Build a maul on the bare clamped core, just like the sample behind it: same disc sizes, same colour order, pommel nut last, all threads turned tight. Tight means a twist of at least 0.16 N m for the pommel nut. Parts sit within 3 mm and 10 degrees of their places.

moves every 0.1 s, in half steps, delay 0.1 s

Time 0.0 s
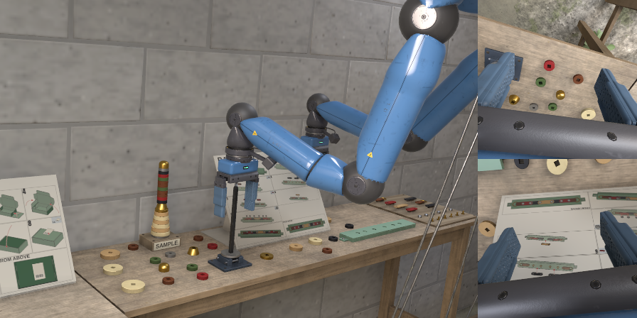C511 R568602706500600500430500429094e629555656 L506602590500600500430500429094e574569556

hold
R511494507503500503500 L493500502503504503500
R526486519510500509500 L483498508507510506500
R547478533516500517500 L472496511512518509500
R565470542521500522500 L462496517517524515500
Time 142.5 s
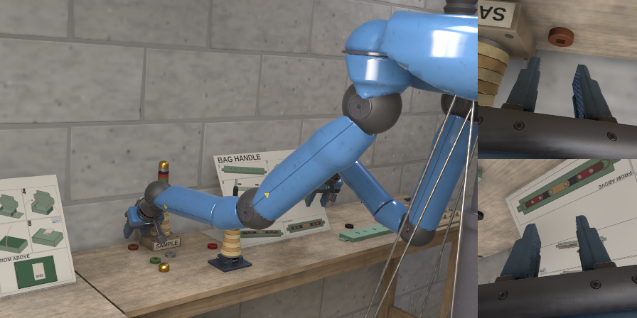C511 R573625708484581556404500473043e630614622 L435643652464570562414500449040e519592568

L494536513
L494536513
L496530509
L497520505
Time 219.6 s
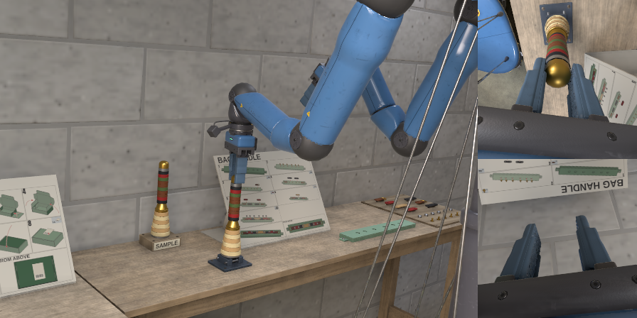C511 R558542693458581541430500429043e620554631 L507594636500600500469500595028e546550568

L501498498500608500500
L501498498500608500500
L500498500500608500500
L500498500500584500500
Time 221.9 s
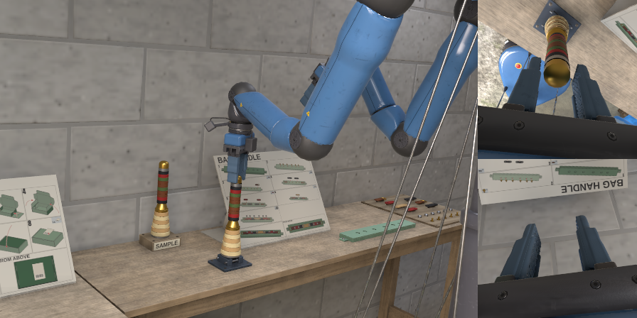C511 R558542693458581541430500429043e620554631 L506593636500600500534500594038e546549568

L500500500500390500500
L500498500500392500500
L500498500500392500500
L500500500500392500500
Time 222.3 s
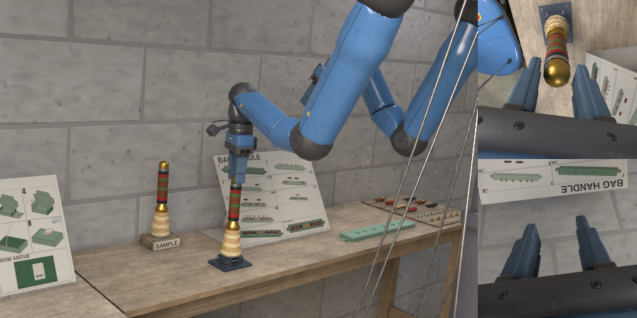C511 R558542693458581541430500429043e620554631 L506593636500600500455500589038e546549568

L500500500500392500500
L500500500500392500500
L501500498500392500500
L501498498500392500500
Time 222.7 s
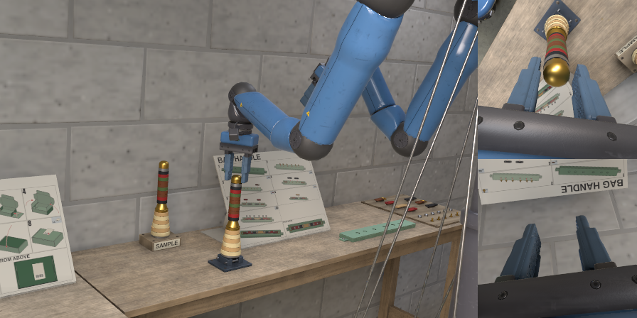C511 R558542693458581541430500429043e620554631 L506593636500600500404500528038e546549568

L500498500500392500500
L500500500500390500500
L502500501500390500500
L502500501500392500500
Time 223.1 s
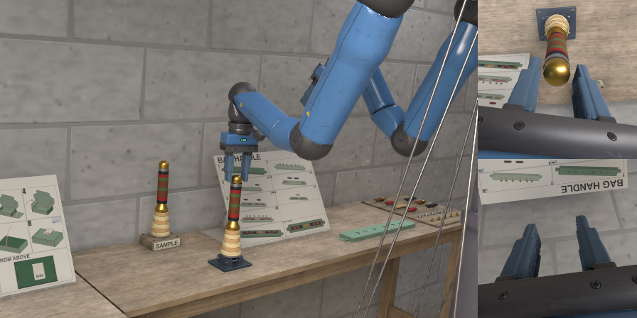C511 R558542693458581541430500429043e620554631 L506593636500600500415500448038e546549568

L500498500500392500500
L501498498502392501500
L501500498502392501500
L500500500500392500500
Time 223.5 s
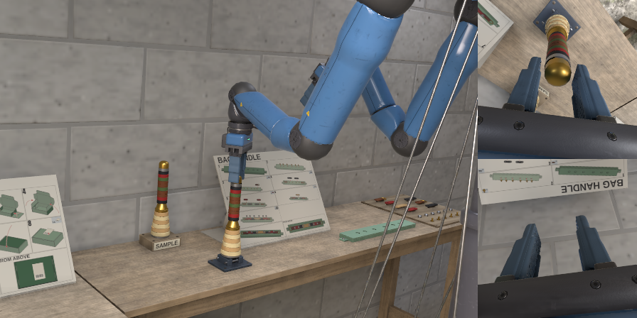C511 R558542693458581541430500429043e620554631 L506593636500600500480500402038e546549568

L500498500500392500500
L500500500500392500500
L500500500500392500500
L500500500500390500500
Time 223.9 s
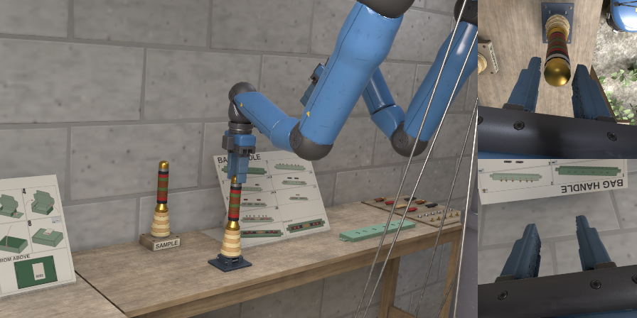C511 R558542693458581541430500429043e620554631 L506593636500600500558500418038e546549568

L500500500500390500500
L500500500500392500500
L500498500502392501500
L501498498499416502500
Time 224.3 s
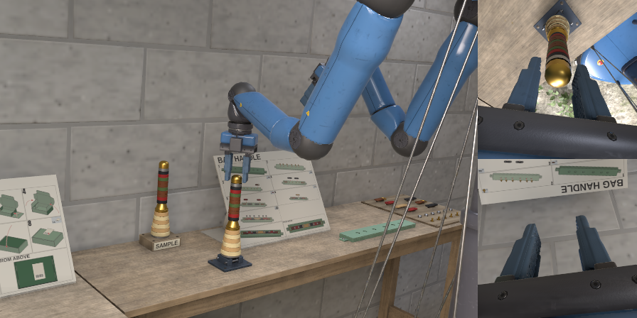C511 R558542693458581541430500429043e620554631 L506593636500600500599500488038e546549569

L501500498500460500500
hold
L500500500500500500500
hold
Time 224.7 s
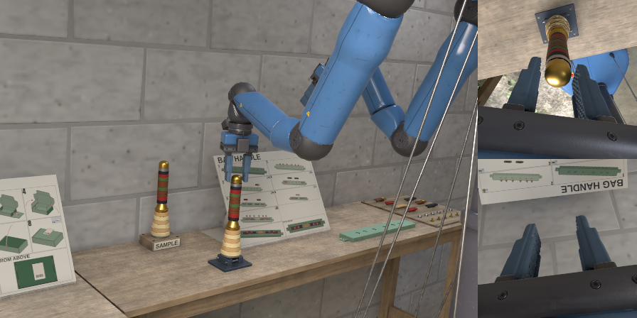C511 R558542693458581541430500429043e620554631 L506593636500600500597500526038e546549568

L502500501500500500485
hold
L501500498500526500500
L501500498500570500500
L500500500500598500500
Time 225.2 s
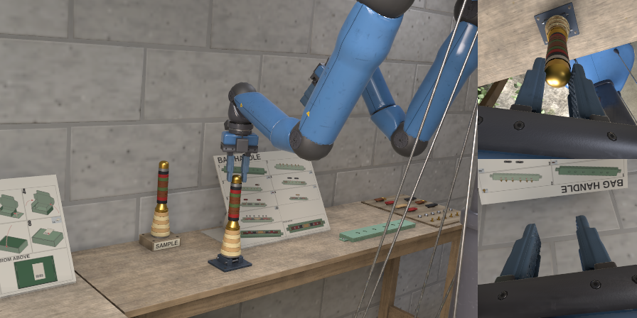C511 R558542693458581541430500429043e620554631 L506594636500600500599500511029e546549568

L500500500500606500500
L500500500500608500500
L500500500500608500500
L500500500500608500500
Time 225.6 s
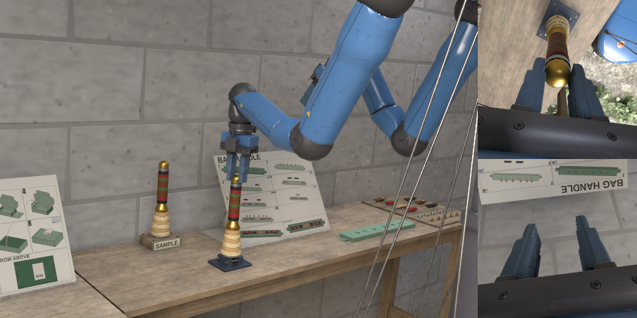C511 R558542693458581541430500429043e620554631 L507594636500600500577500436029e546549568

L500500500500610500500
L500500500500608500500
L500500500500608500500
L500500500500608500500
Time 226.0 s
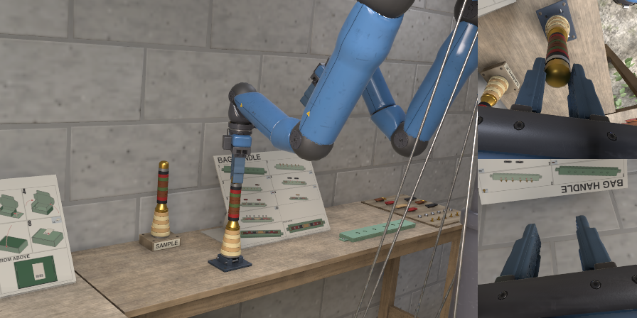C511 R558542693458581541430500429043e620554631 L507594636500600500505500400029e546550568

L500500500500608500500
L500500500500610500500
L500500500500610500500
L500500500500608500500
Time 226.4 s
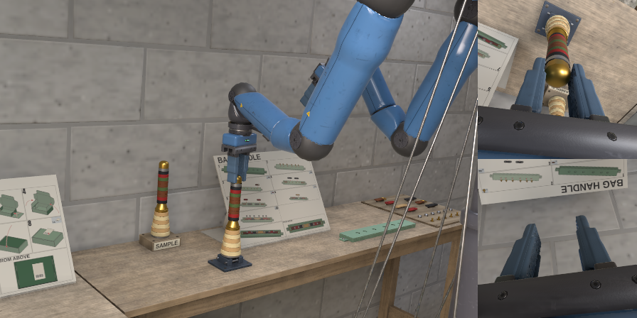C511 R558542693458581541430500429043e620554631 L507594636500600500430500429029e546550568

L500500500500608500500
L500500500500608500500
L500500500500608500500
L500500500500608500500
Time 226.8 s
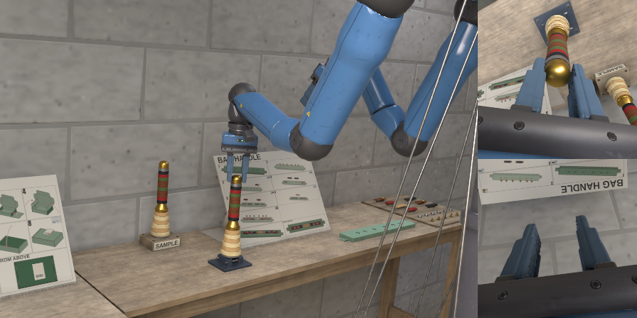C511 R558542693458581541430500429043e620554631 L507594636500600500400500502029e546550568

L500500500500610500500
L500500500500610500500
L500500500500608500500
L502500501500608500500
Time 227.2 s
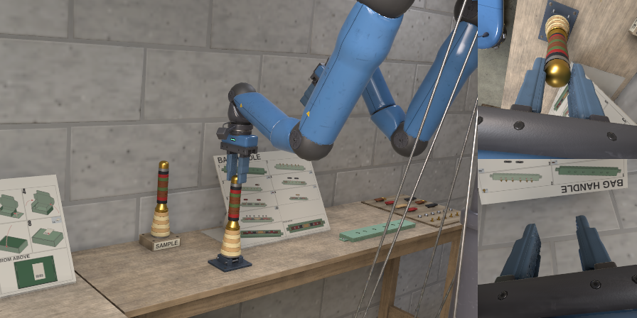C511 R558542693458581541430500429043e620554631 L506594636500600500434500575029e546549568

L502500501500608500500
L502500501500608500500
L502500501500608500500
L500500500500610500500
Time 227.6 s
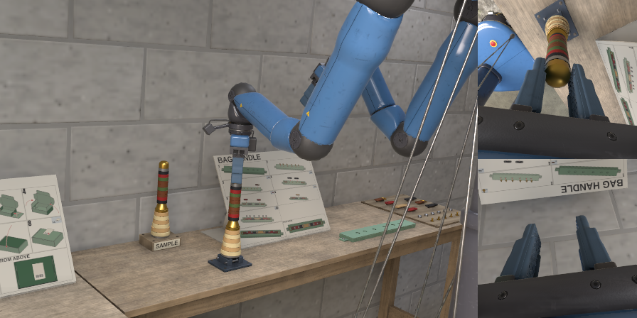C511 R558542693458581541430500429043e620554631 L506594636500600500510500600029e546549568

L500500500500610500500
L500500500500584500500
L500500500500540500500
hold
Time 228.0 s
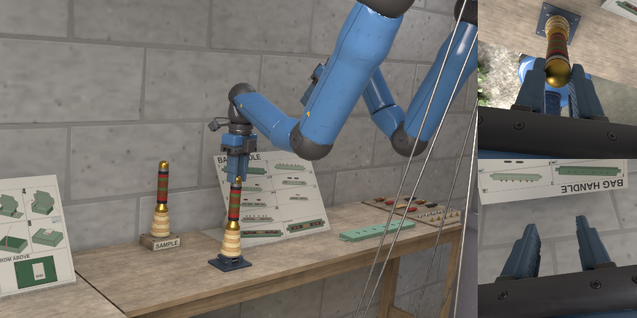C511 R558542693458581541430500429043e620554631 L506594636500600500570500571029e546549568

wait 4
L501502498
hold
hold
L501502498500500500510
L501502498500500500509
hold
hold
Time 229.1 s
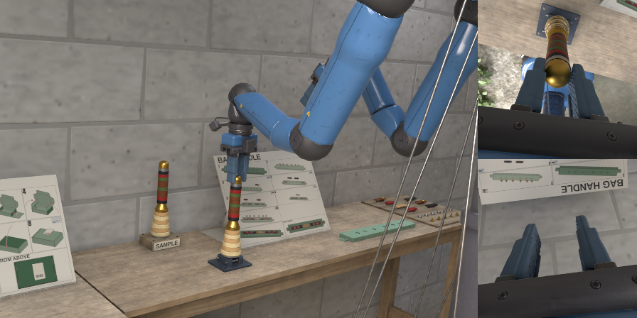C511 R558542693458581541430500429043e620554631 L506594636500600500571500570033e546550568

L500500500500476500500
L500500500500432500500
L502500501500402500500
L502498501500392500500
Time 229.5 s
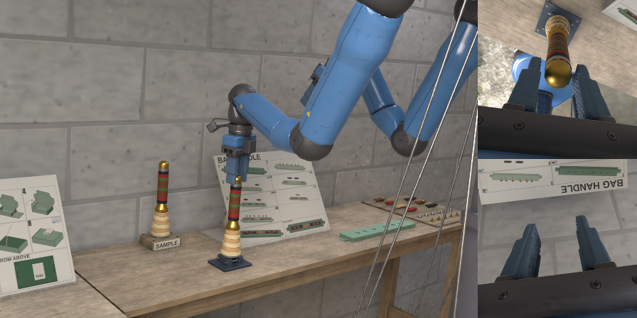C511 R558542693458581541430500429043e620554631 L506594636500600500552500585038e546550568

L500498500500392500500
L500500500500392500500
L500500500500392500500
L500500500500392500500
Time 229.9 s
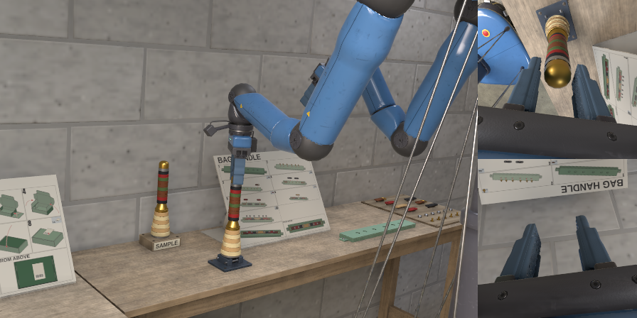C511 R558542693458581541430500429043e620554631 L507594636500600500464500593038e546550568

L500498500500392500500
L501498498500390500500
L501500498500392500500
L500500500500392500500
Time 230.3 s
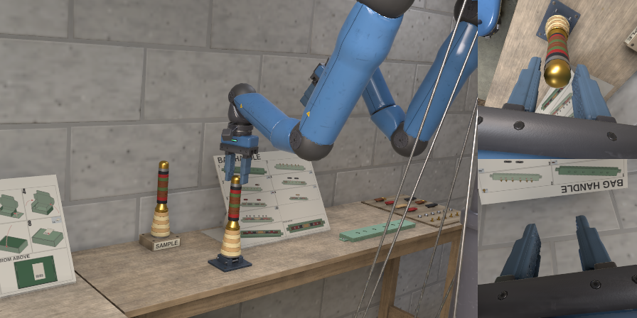C511 R558542693458581541430500429043e620554631 L507594636500600500411500546038e546550568

L500500500500392500500
L500500500500392500500
L500500500500392500500
L500498500500392500500
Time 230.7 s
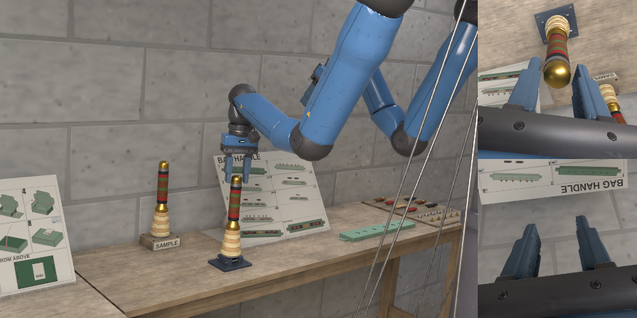C511 R558542693458581541430500429043e620554631 L507594636500600500406500467038e546550568

L500498500500392500500
L500500500500390500500
L501500498500390500500
L501500498500392500500
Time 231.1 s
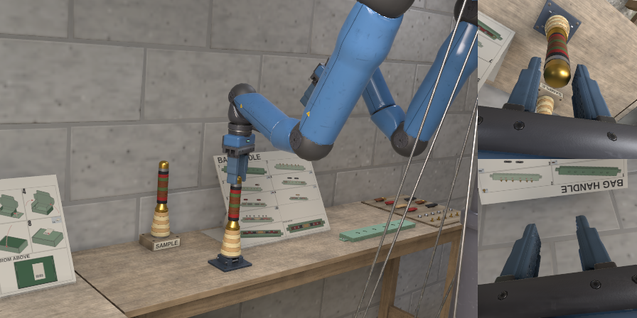C511 R558542693458581541430500429043e620554631 L506594636500600500460500408038e546550568

L500500500500392500500
L500498500500392500500
L500498500500392500500
L500500500500392500500
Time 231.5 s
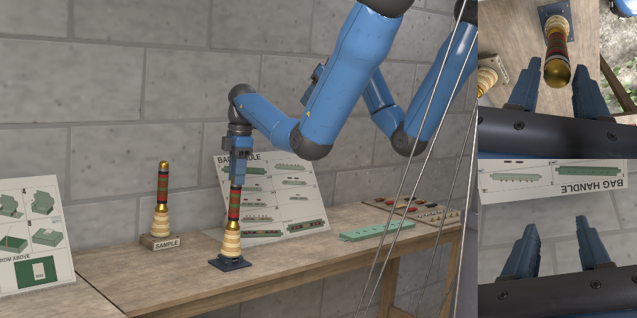C511 R558542693458581541430500429043e620554631 L506594636500600500540500408038e546549568

L502500501499392502500
L502498501499392502500
L501498498502392501500
L501500498502392501500
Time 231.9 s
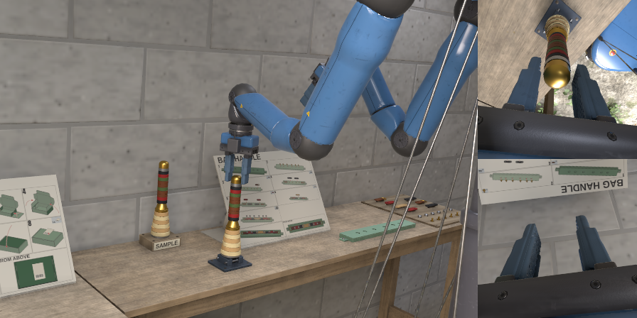C511 R558542693458581541430500429043e620554631 L507594636500600499594500467038e546549568

L500500500500416500500
L500500500500460500500
hold
hold
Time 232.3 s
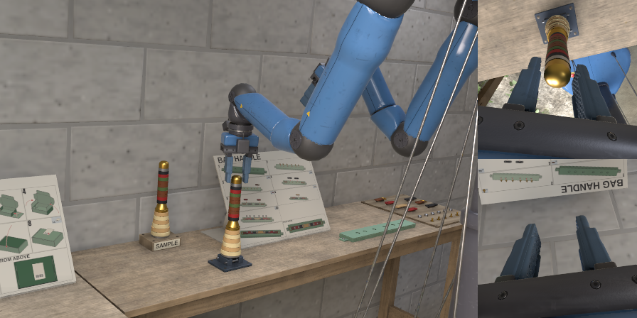C511 R558542693458581541430500429043e620554631 L507594636500600500597500525038e546550568

L500498500500500500500
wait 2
L500498500500500500485
L500498500500508500500
L500498500500546500500
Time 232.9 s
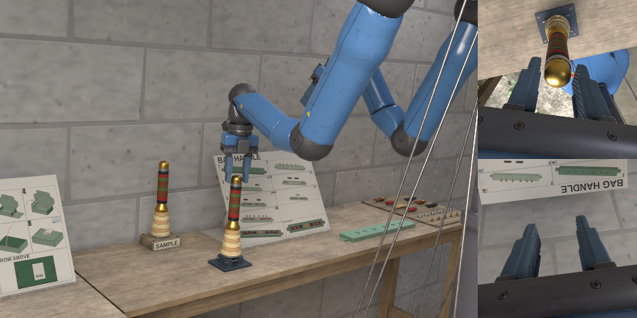C511 R558542693458581541430500429043e620554631 L506594636500600500597500523038e546550568

L500500500500586500500
L500500500500602500500
L500500500500606500500
L500500500500608500500
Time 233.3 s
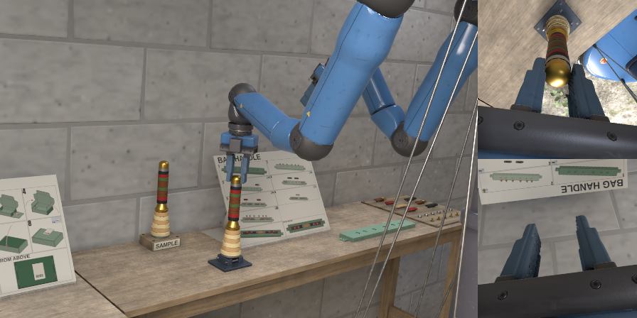C511 R558542693458581541430500429043e620554631 L506594636500600500593500463029e546550568

L500500500500606500500
L500500500500606500500
L500500500500608500500
L500500500500608500500
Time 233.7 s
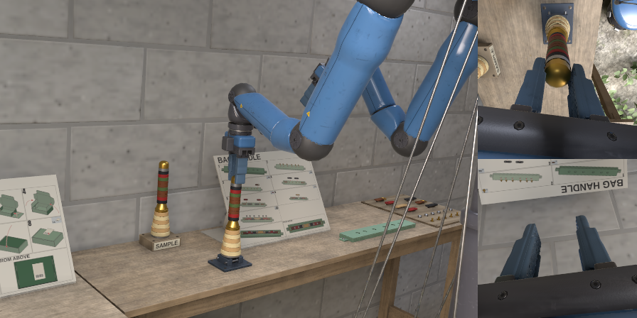C511 R558542693458581541430500429043e620554631 L506594636500600500537500407029e546550568

L500500500500606500500
L500500500500606500500
L500500500500608500500
L500500500500608500500
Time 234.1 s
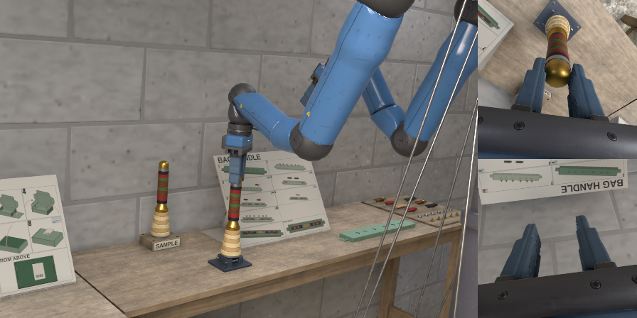C511 R558542693458581541430500429043e620554631 L506594636500600500458500409029e546550568

L500500500500608500500
L500500500500606500500
L500500500500606500500
L500500500500608500500
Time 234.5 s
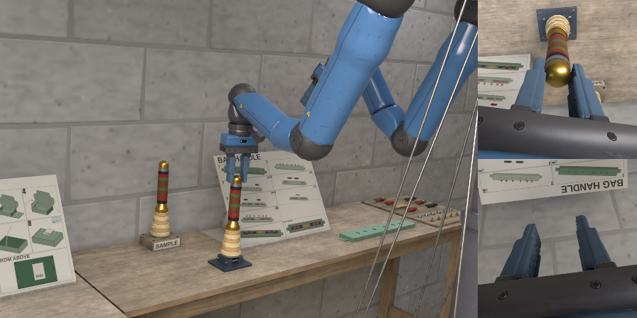C511 R558542693458581541430500429043e620554631 L506594636500600500405500468029e546550568

L500500500500608500500
L500500500500606500500
L500500500500606500500
L500500500500608500500
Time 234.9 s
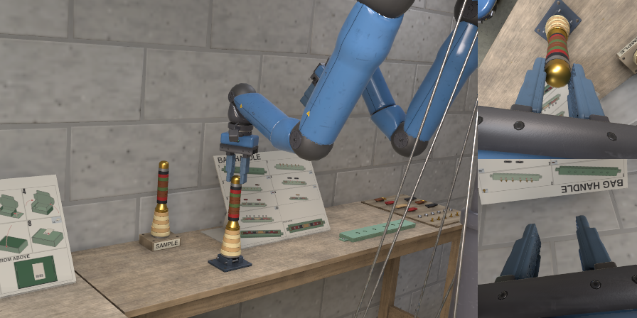C511 R558542693458581541430500429043e620554631 L507594636500600500411500546029e546549568

L500500500500610500500
L500500500500610500500
L500498500500602500500
L500498500500564500500
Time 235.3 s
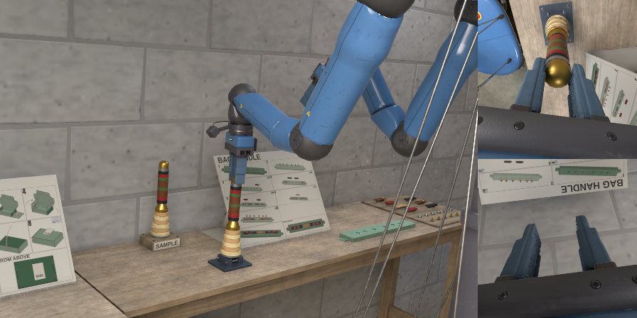C511 R558542693458581541430500429043e620554631 L507594636500600500472500596029e546549568

hold
L500500500500506500500
hold
hold
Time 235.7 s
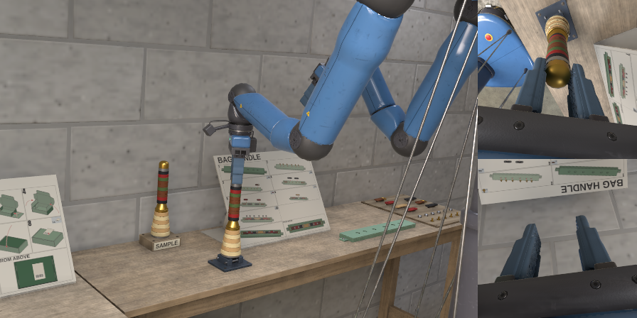C511 R558542693458581541430500429043e620554631 L506594636500600500490500599029e546549568

L502500501500546500500
L502498501500588500500
L502498501500604500500
L500500500500598500500
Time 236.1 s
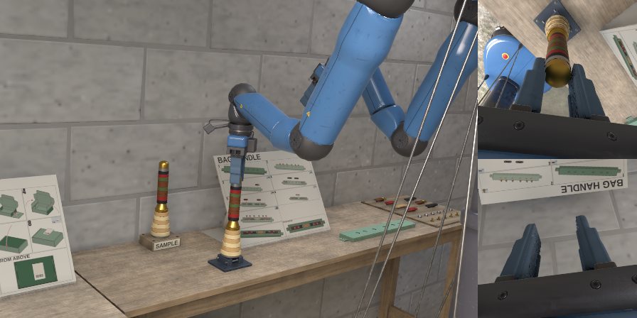C511 R558542693458581541430500429043e620554631 L507594636500600500531500595029e546550568

L500500500500562500500
hold
hold
hold
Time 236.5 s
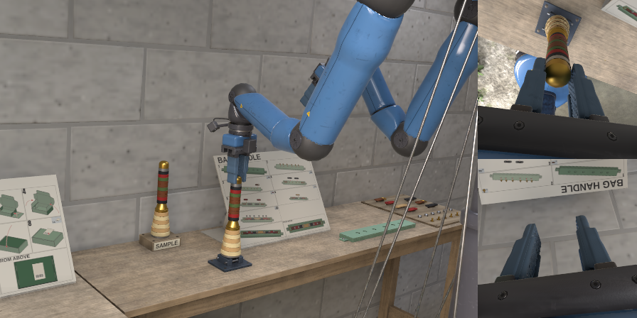C511 R558542693458581541430500429043e620554631 L507594636500600500563500577029e546550568

L500500500500502500527
hold
hold
hold
hold
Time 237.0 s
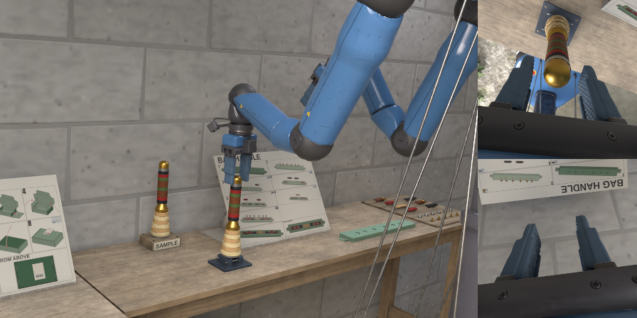C511 R558542693458581541430500429043e620554631 L507594636500600500564500577056e546550568

hold
L500492500
L500482500503500503500
L502468499509500506500
L503458495516500508500
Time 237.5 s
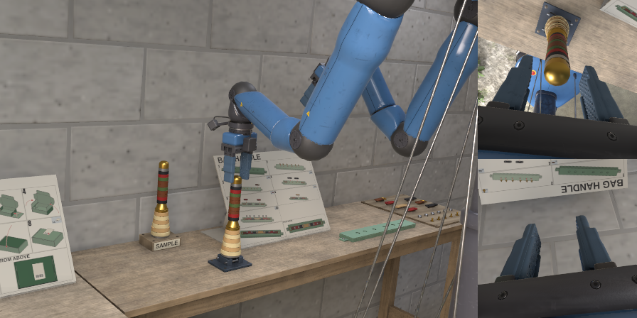C511 R558542693458581541430500429043e620554631 L506592636499600501564500577056e546550568

L511452480522500512500
L524448457524500512500
L532454440524500512500
L536466435524500512500
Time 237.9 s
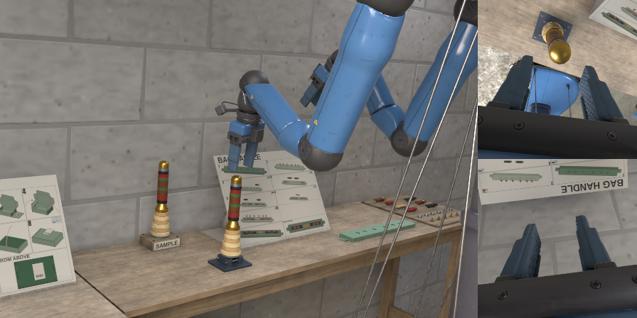C511 R558542693458581541430499429043e620554631 L509582632491598516564494576056e552555558

L531478444524500512500
L522488462522500512500
L511496480514500508500
L504500493505500503500
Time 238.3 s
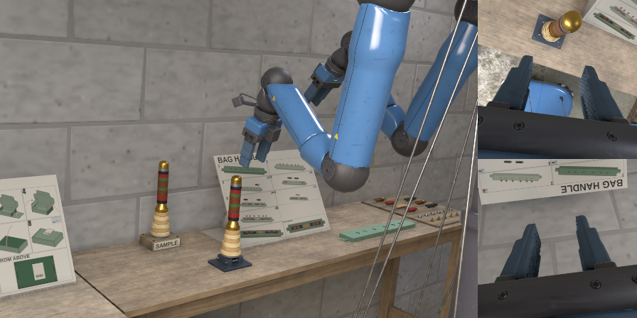C511 R558542692458581541430500429043e620554631 L516576620481593533565487575056e562560540

hold
hold
hold
hold
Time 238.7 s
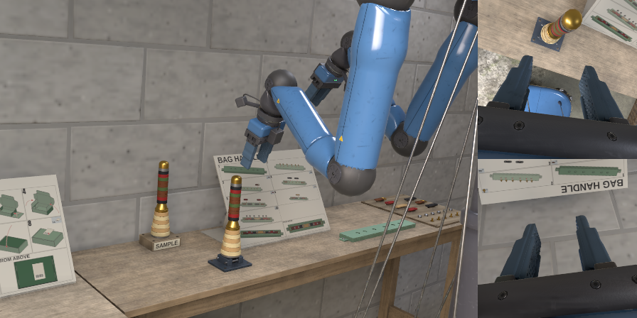C511 R558542693458581541430500429043e620554631 L516577619480591535565486574056e564560538

L501498498
hold
hold
hold
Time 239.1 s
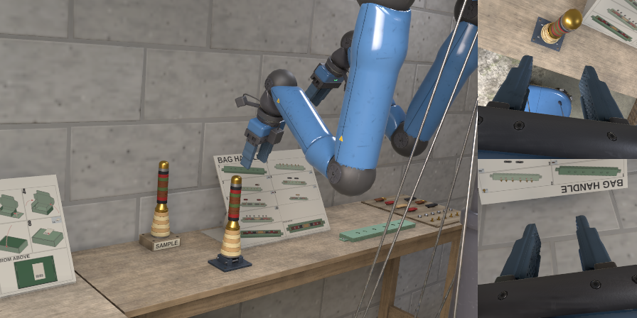C511 R558542693458581541430500429043e620554631 L516576619480591535565486574056e564560538

hold
hold
hold
hold
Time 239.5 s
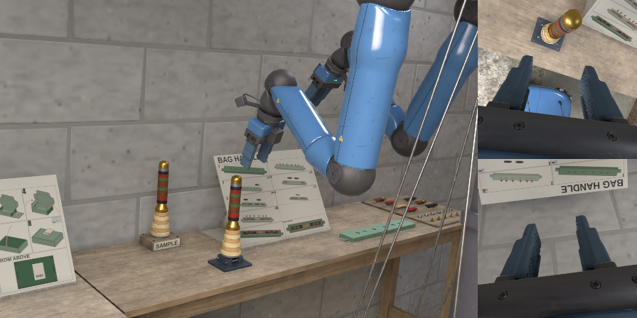C511 R558542693458581541430500429043e620554631 L516576619480592535565486574056e564560538

hold
hold
hold
hold
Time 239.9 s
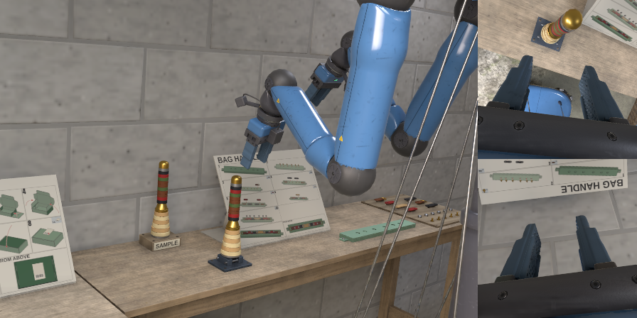C511 R558542693458581541430500429043e620554631 L516576619480592535565486574056e564560538

done
